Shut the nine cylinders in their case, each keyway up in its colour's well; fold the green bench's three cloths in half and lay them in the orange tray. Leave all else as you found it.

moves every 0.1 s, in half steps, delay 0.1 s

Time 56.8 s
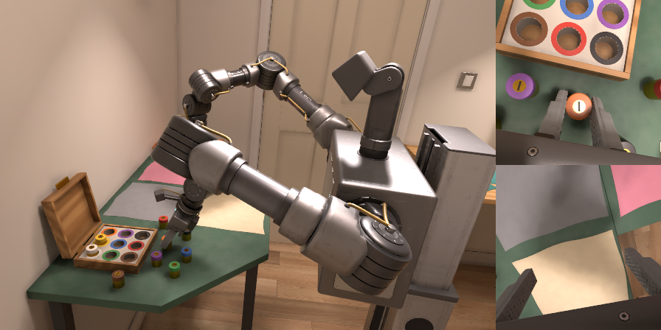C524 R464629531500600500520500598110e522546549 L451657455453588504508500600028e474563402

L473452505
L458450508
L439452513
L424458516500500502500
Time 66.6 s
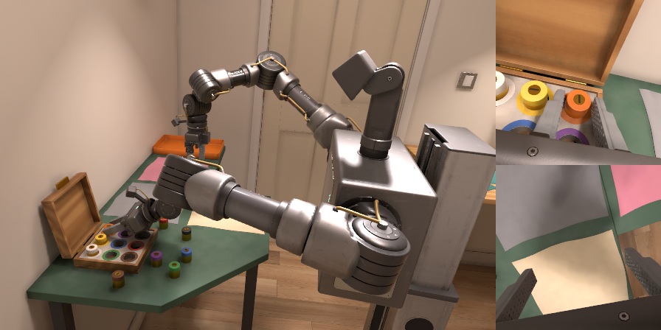C524 R464629530500600500520500598110e522546549 L408655464413549507508500600034e472584408

hold
L503488496
L507474495
L516460489501500496500
L528458483500500492503
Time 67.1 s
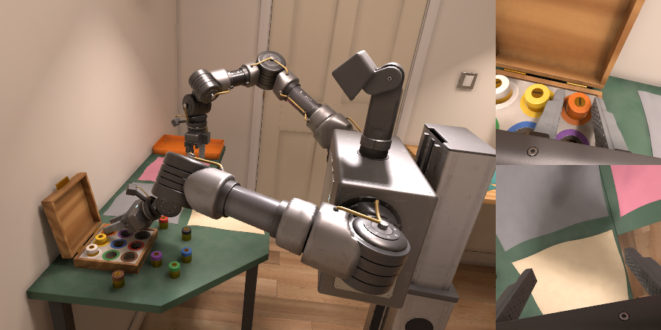C524 R464629530500600500520500598110e522546549 L409652464413549507508500600034e472583407

L542460473499500482500
L553468465499500473505e495444460
L565476457498500467500e500432459
L574482451497500465504e507422463
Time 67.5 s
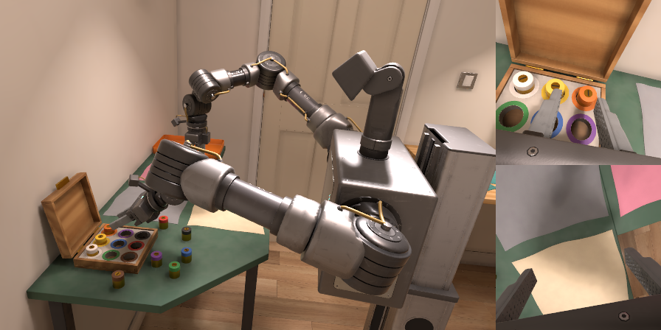C524 R464629530500600500520500598110e522546549 L419644457422562507508499600041e471571399

L583492447495500462500e513418464
L586504445495500462500e509438461
L582516444497500463500e502458456
L579528448497498463500e502468460
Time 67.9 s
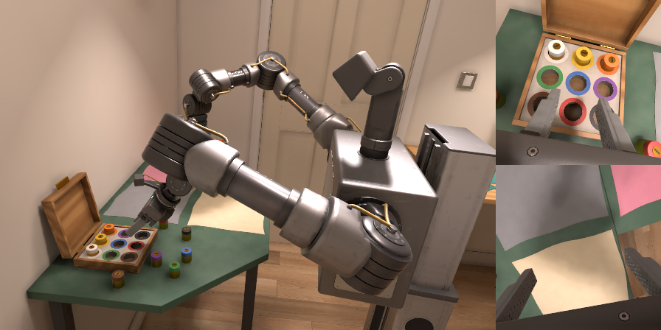C524 R464629531500600500520500598110e521546549 L433643448437577506509500600045e473560394

L568538454498498469500e498484469
L558546464498500477500
L542550473499500486500
L526552482
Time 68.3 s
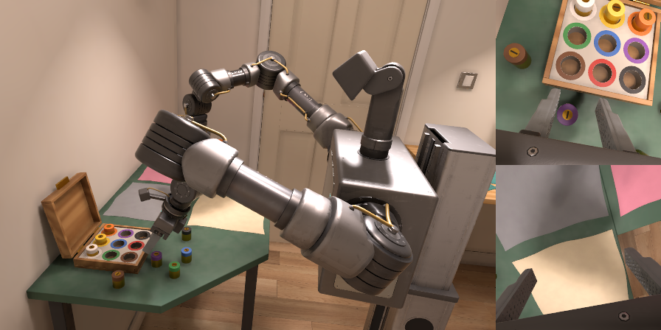C524 R464629530500600500520500598110e521546549 L446652439452588504508500600045e471558386

L512544490
L507532497
L504516499
L502506500
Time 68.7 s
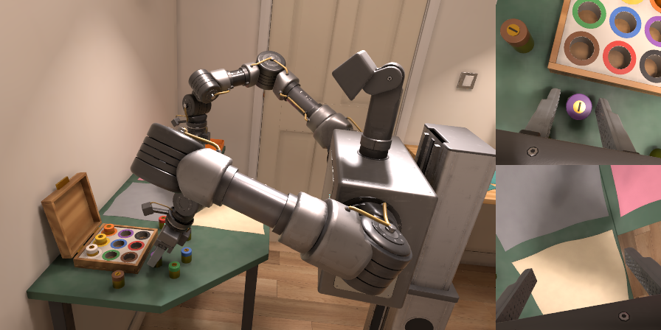C524 R464629530500600500520500598110e521546549 L448658438453588504508500600045e470562387

hold
L498500500500500500460
L500500500500500500460
L500500500500500500460
hold
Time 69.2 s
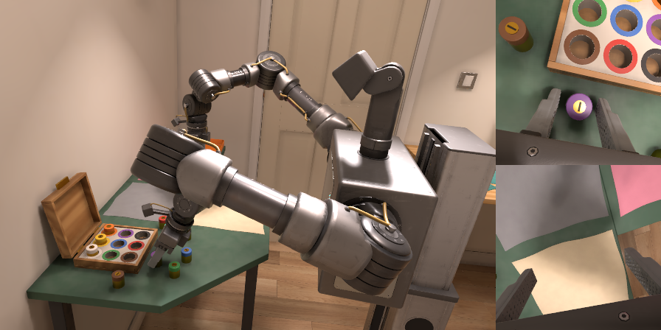C524 R464629530500600500520500598110e521546549 L448659438453588504508500600030e470563387

L500500500500500500470
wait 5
L500494498
L500486500
L498476502
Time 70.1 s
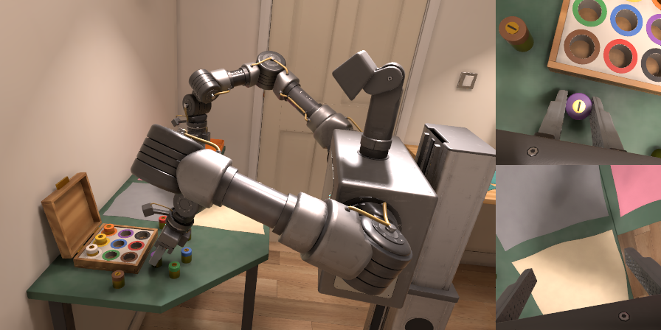C524 R464629530500600500520500598110e522546549 L448658438453588504508500600028e470563387

L495470505
L490464508
L483464515
L473468523
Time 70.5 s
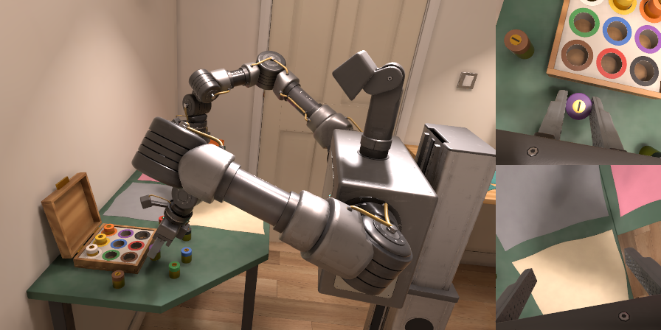C524 R464629530500600500520500598110e521546549 L446652440453588504508500600028e471559386

L463474534
L456482538
L453488542e508504534
L453494544e509508538
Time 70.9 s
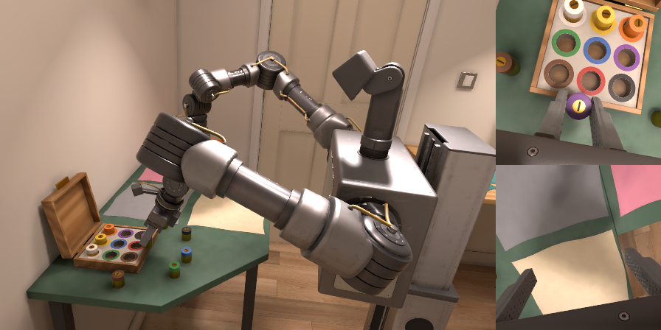C524 R464629530500600500520500598110e521546549 L439648446454589504508500600028e472558389

L451498544e508512542
L451502542e505520540
L454504540
L458506537
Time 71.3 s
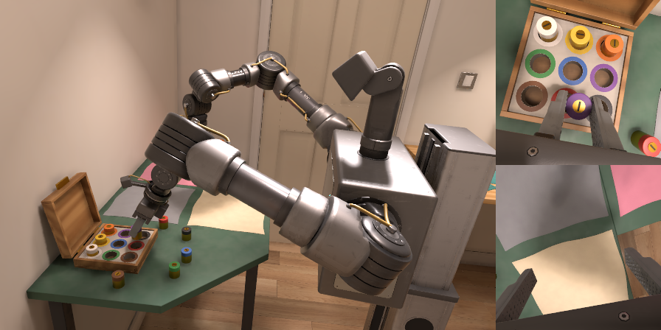C524 R464629530500600500520500598110e522546549 L429649455454589504508500600028e473562399

L461508535
L468508529
L473508523500500502500
L480506519
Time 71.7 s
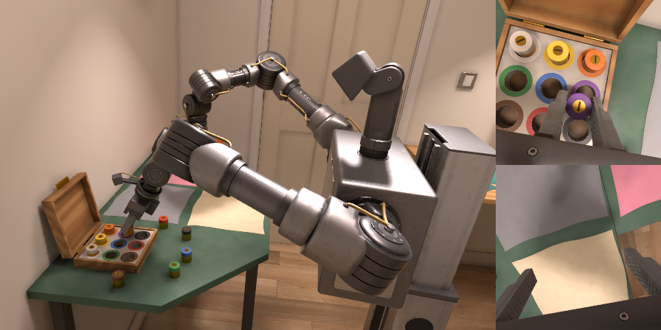C524 R464629531500600500520500598110e522546549 L422650461454589504508500600028e474566404

L483506513
L490504508
hold
hold
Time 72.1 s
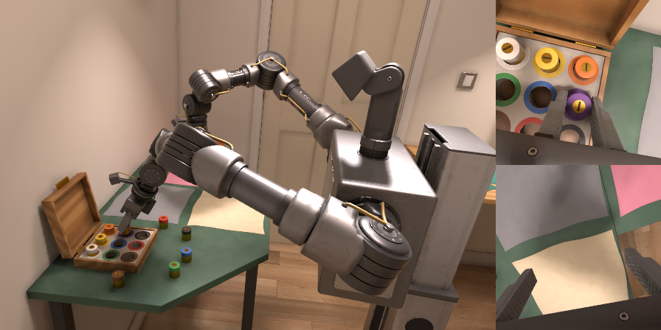C524 R464629531500600500520500598110e522546549 L419651463453588504508500600028e475569408

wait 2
L502500500
L502502500
L502506500
L500508500
L500508500
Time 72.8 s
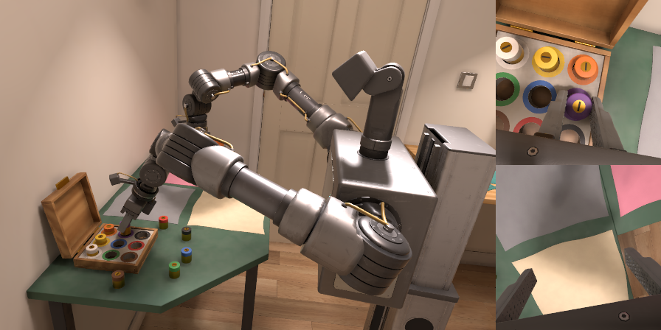C524 R464629530500600500520500598110e522546549 L420652463453588504508500600028e475569408

L500510500
L502510500
L502510500
L500508500
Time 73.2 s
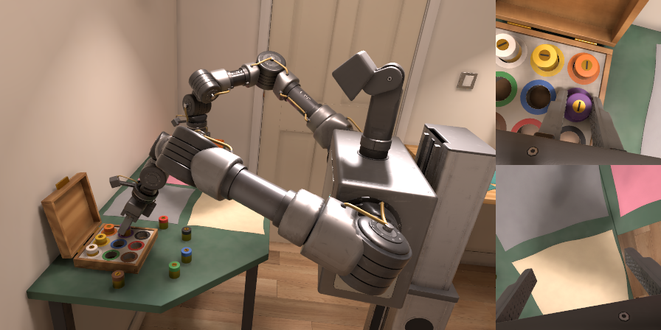C524 R464629530500600500520500598110e522546549 L420654463453588504508500600028e475571409

L500506500
hold
hold
hold
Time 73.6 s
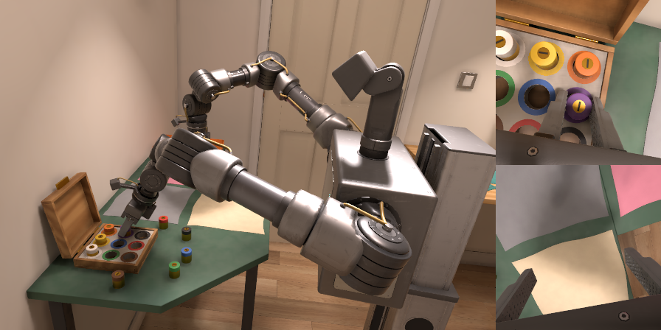C524 R464629530500600500520500598110e522546549 L420656463453588504508500600028e475571409

L500500498500500500510
L500500498500500500506
hold
hold
hold
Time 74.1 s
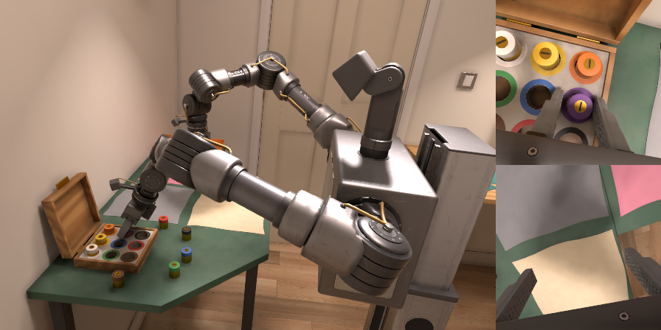C524 R464629530500600500520500598110e521546549 L420656463453588504508500600034e475571408

hold
hold
hold
hold
L504486499
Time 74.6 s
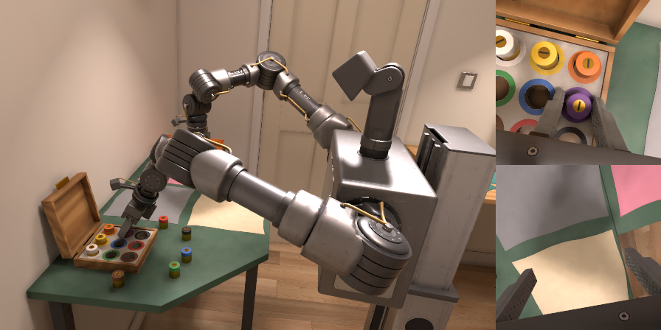C524 R464629530500600500520500598110e522546549 L420656463453588504508500600034e475571409

L509472498
L522460492
L538458485500500500504
L553458477
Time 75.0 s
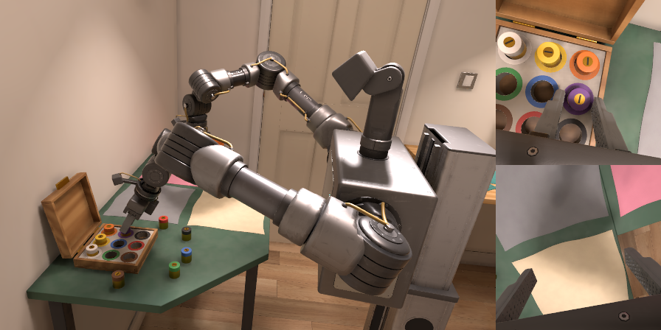C524 R464629531500600500520500598110e522546549 L422650462453588504508500600034e475568407

L569464470500500500508
L582472465e503452462
L590482464500500498504e504456466
L593492463
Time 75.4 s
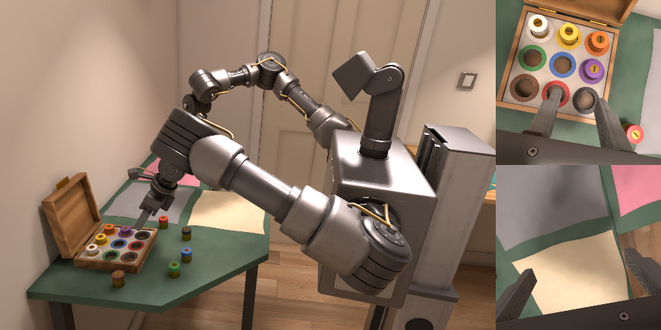C524 R464629530500600500520500598110e522546549 L438643456452588504508500600046e475557398

L593502463
L591514462e516468499
L591528462e518472512
L582538467
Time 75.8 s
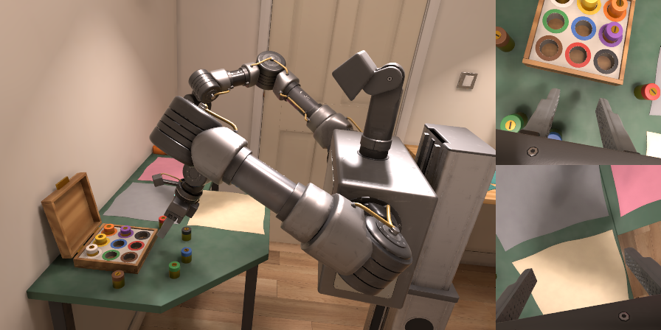C524 R463629530500600500520500598110e522546549 L454645449453588505508499600046e476553396

L568546472
L546552480
L529552487
L515542495
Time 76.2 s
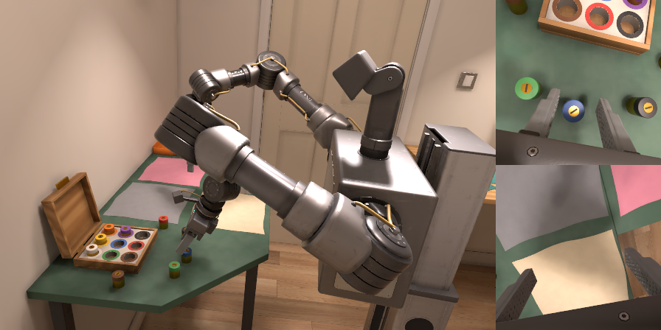C524 R464629530500600500520500598110e521546549 L466655444453588504508500600046e477555400

L509532498
L502516498
hold
hold
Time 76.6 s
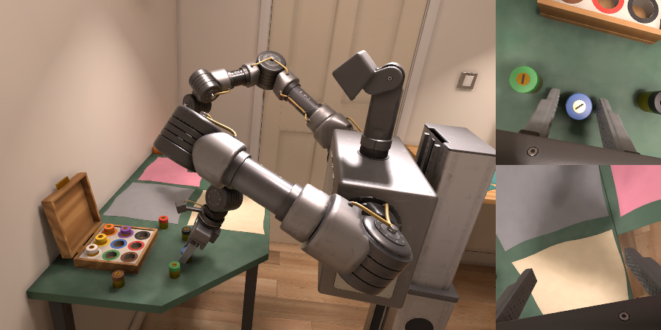C524 R464629530500600500520500598110e521546549 L467659444453588504508500600046e476558402

L500500500500500500460
L500500500500500500460
L500500500500500500460
L500500500500500500461
hold
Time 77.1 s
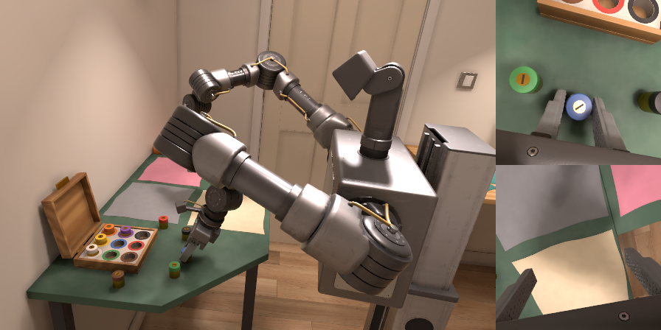C524 R464629530500600500520500598110e522546549 L467659444453588504508500600028e476558402

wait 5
L500494500
L500488500
L496478499
L492474500
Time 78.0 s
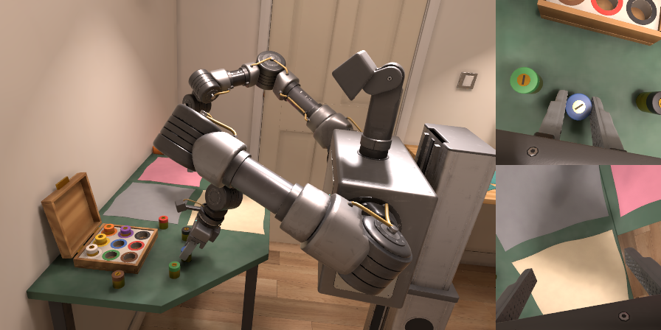C524 R464629530500600500520500598110e521546549 L467658444453588504508500600028e476558402

L484470501
L475470503
L462472505
L452476507e500488480
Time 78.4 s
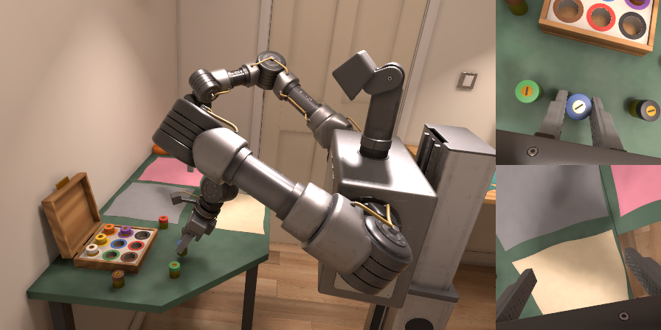C524 R464629530500600500520500598110e521546549 L462652445453588504508500600028e476554397

L444482508
L440486507
L440492507
L439494509
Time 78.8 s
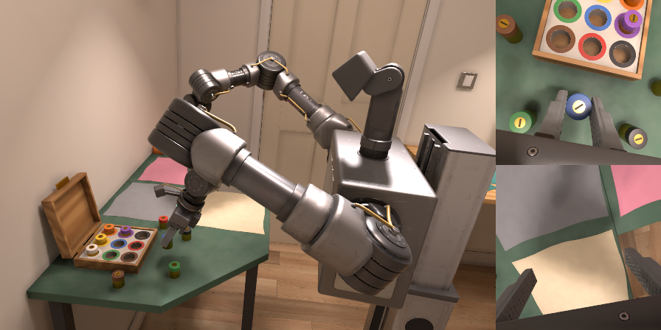C524 R464629531500600500520500598110e522546549 L452649446454588504508500600028e476553394

L437496508
L437498508
L440500507
L440500507
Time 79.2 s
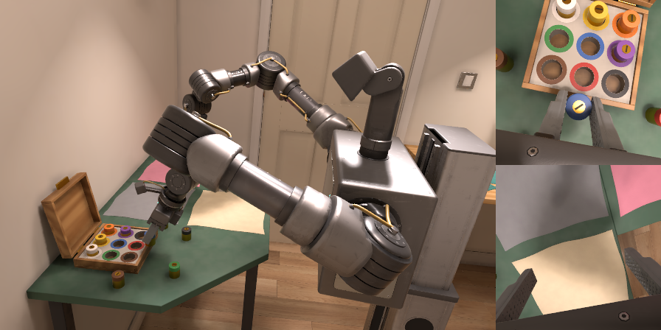C524 R464629530500600500520500598110e522546549 L440649448454589504508500600028e474556393

L440502507e497512507
L441504509
L446504508
L452504507
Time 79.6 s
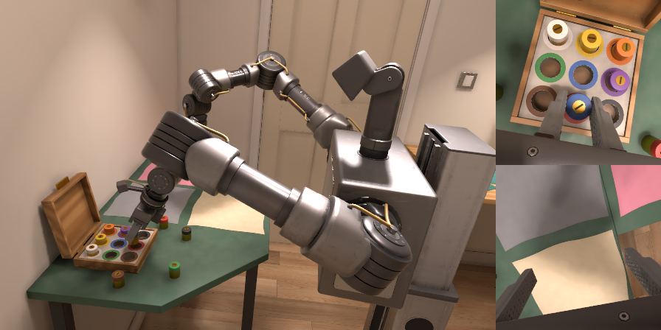C524 R464629530500600500520500598110e522546549 L428649449454589504508500600028e473559394

L460504507
L466506506
L473506503
L479504502
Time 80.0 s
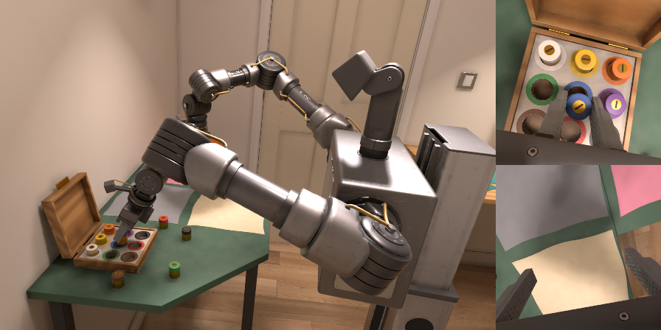C524 R464629530500600500520500598110e522546549 L420651450453588504508500600028e472563396

hold
hold
hold
L500498500
hold
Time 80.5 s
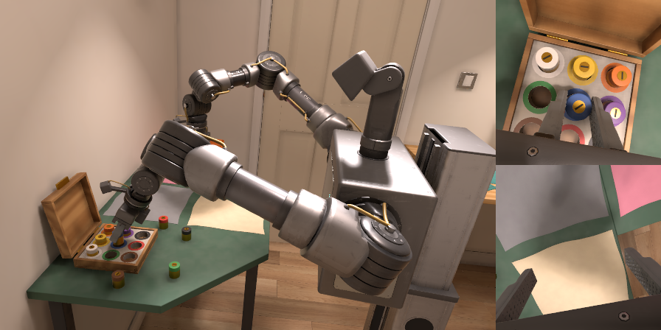C524 R464629530500600500520500598110e522546549 L418651451453588504508500600028e472564396

L500500500
L502502500
L502504500
L500506500
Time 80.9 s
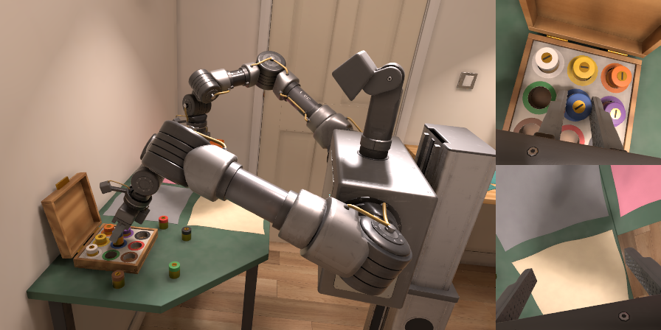C524 R464629530500600500520500598110e522546549 L418652451453588504508500600028e472564397

L500508500
L500508500
L500508500
L500510500
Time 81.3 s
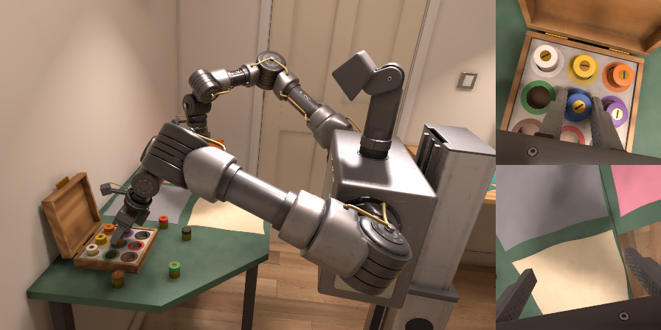C524 R464629530500600500520500598110e522546549 L418653451453588504508500600028e472565397

L500510500
L500508498
L500504498
L502502498
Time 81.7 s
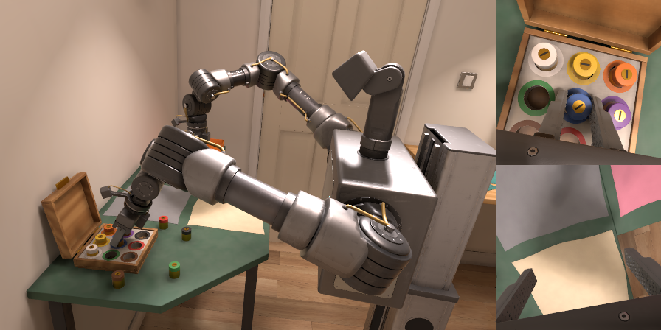C524 R464629530500600500520500598110e522546549 L418655451453588504508500600028e471567397

hold
hold
hold
L500500500500500500510
L500500500500500500506
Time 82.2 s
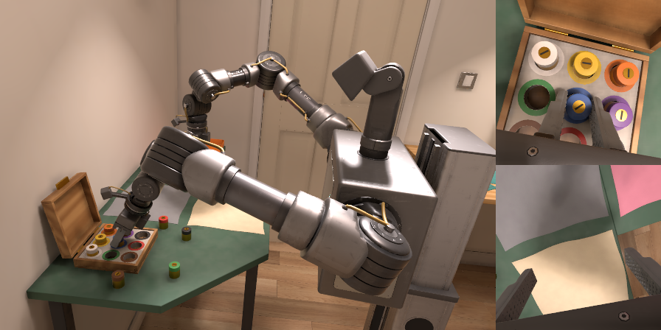C524 R464629530500600500520500598110e522546549 L418656451453588504508500600028e471567397

hold
hold
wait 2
L505484497
L511468494
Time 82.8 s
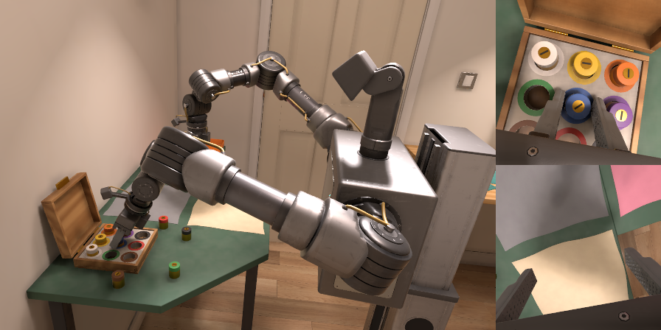C524 R464629530500600500520500598110e522546549 L418656451453588504508500600034e471567397

L525454486
L543452480500500500505
L563456467e511444463
L579464460500500500510
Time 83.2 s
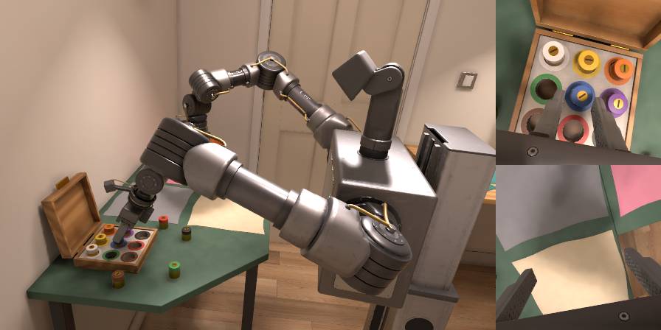C524 R464629531500600500520500598110e521546549 L423649448453588504508500600034e472561393

L591476452
L597488449
L597504449
L595518451
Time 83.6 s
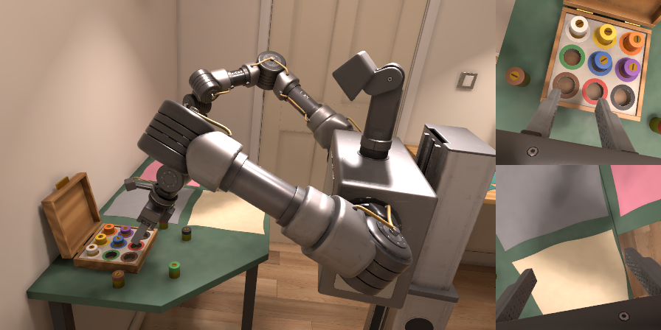C524 R464629530500600500520500598110e522546549 L439643440453588504508500600044e474552385

L588534456e502496498
L579546460498500500503
L559556470
L538556481
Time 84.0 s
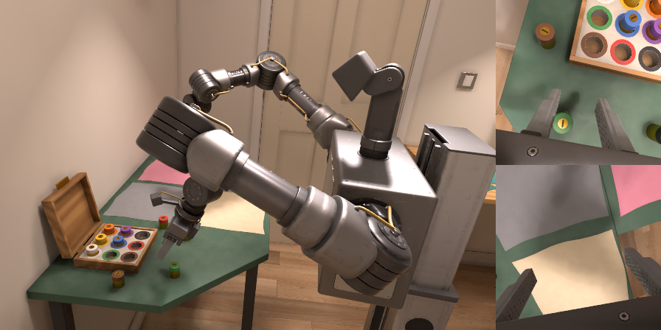C524 R464629530500600500520500598110e522546549 L458650430452588504509500600044e474552384

L518548489
L509536494
L505520497
L502508498
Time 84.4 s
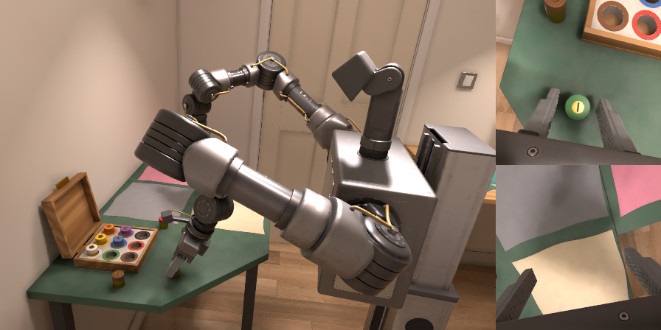C524 R464629530500600500520500598110e522546549 L461658429453588504508500600047e472557387

hold
L500500500500500498460
L500500500500500498460
L500500500500500500460
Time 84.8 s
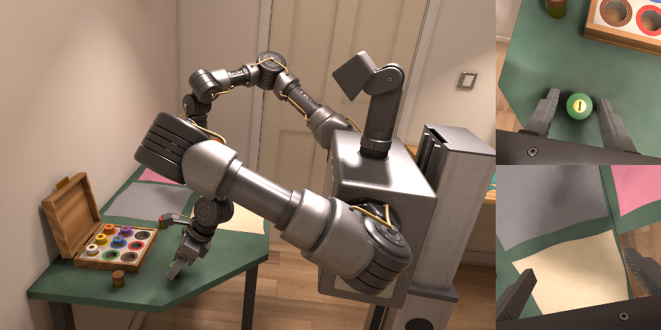C524 R464629530500600500520500598110e522546549 L462659428453588504508500600047e472558387

L500500500500500500460
hold
hold
hold
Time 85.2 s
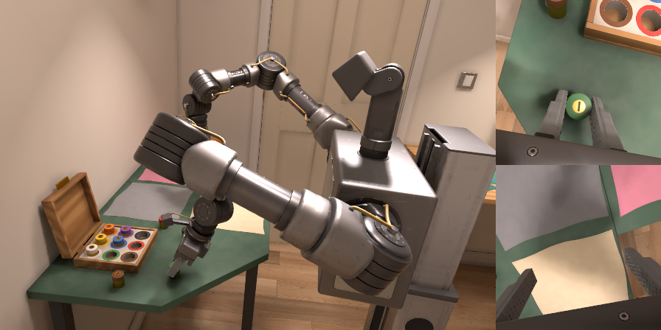C524 R464629530500600500520500598110e522546549 L462659428453588504508500600028e472558386

hold
L500492500
L498486500
L496476501
L491472502
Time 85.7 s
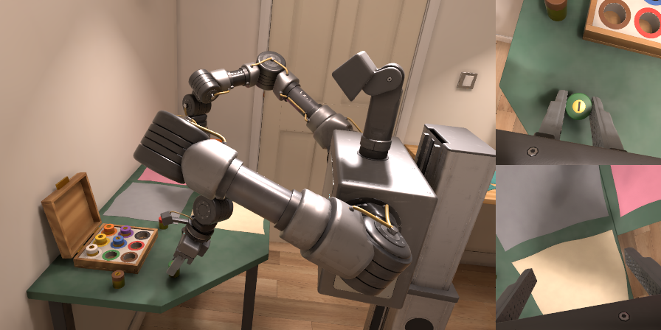C524 R464629530500600500520500598110e522546549 L461658428454588504508500600028e472557386

L483468505
L473470505
L460472509
L449478511e501490484
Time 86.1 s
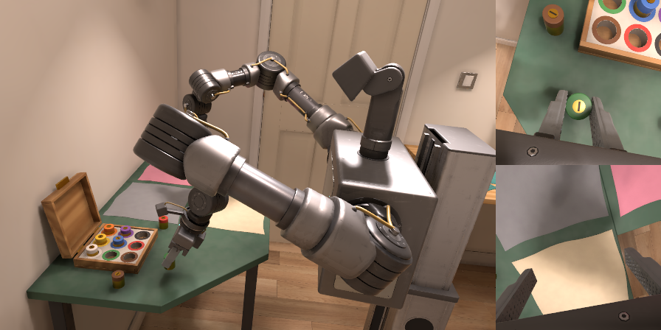C524 R464629530500600500520500598110e522546549 L456651429454588504508500600028e473553382

L442484514
L439488513
L437492512
L437496512
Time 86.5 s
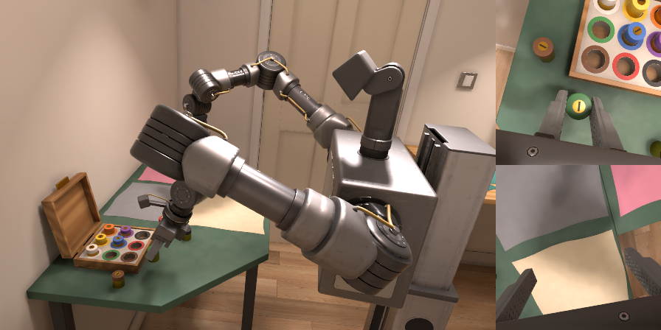C524 R464629531500600500520500598110e522546549 L446649432454589504508500600028e472553380

L436498514
L438500515
L438502515
L441502513
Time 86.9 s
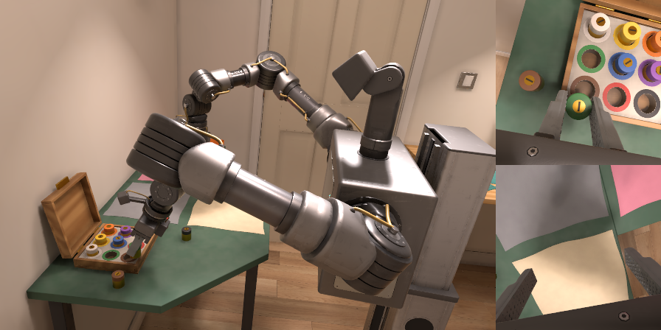C524 R464629530500600500520500598110e522546549 L434649434454589504508500600028e471556380

L445504512e497514516
L449506511
L455506510
L464506509
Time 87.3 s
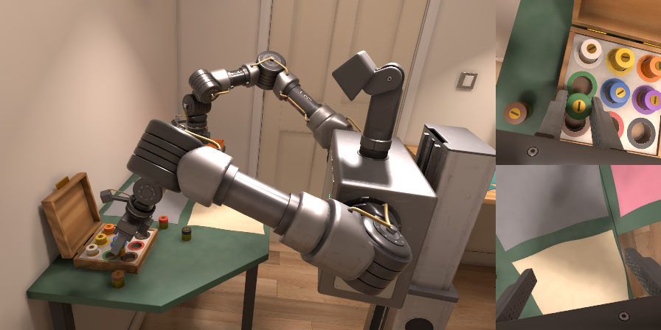C524 R464629530500600500520500598110e522546549 L423650437454589504508500600028e470559382

L473506505
L481506505
L489502502
hold
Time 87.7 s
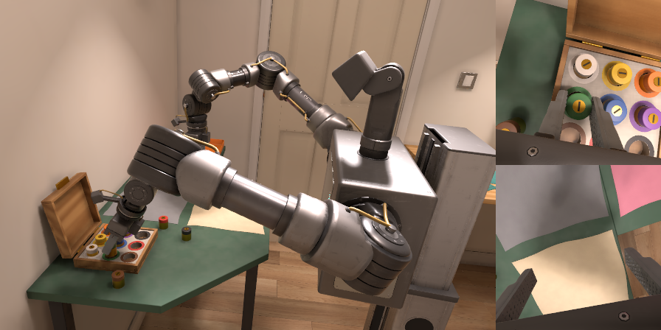C524 R464629530500600500520500598110e522546549 L418652438454588504508500600028e469562384

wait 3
L500500500
L502502502
L502504500
L502506500
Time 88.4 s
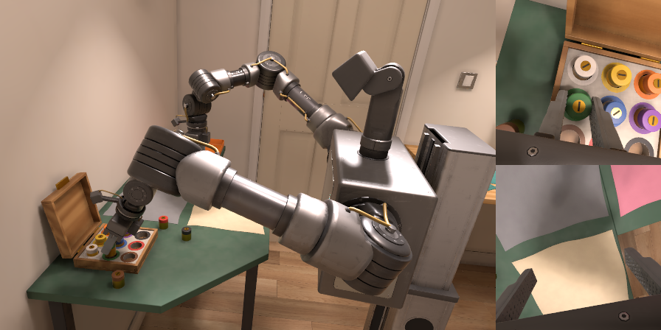C524 R464629530500600500520500598110e522546549 L417652438453588504508500600028e469563384

L500508500
L500510500
L500512500
L500510500
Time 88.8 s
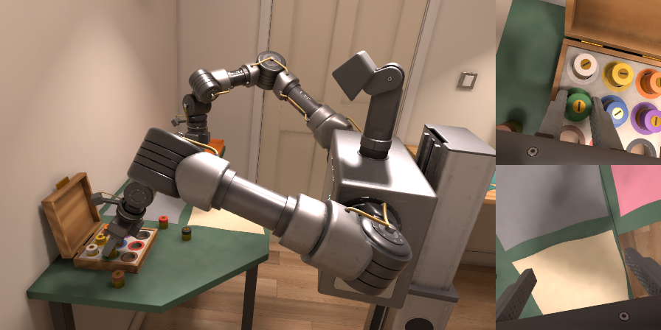C524 R464629530500600500520500598110e522546549 L418654438454588504508500600028e469564385

L500508500
L500504500
hold
hold
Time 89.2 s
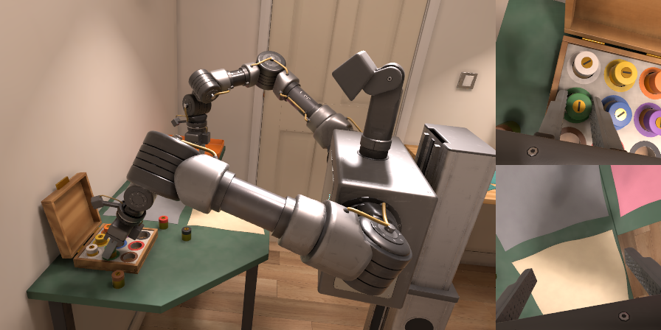C524 R464629530500600500520500598110e522546549 L417656438453588504508500600028e469565385

hold
L502500498500500500510
L500500498500500500506
hold
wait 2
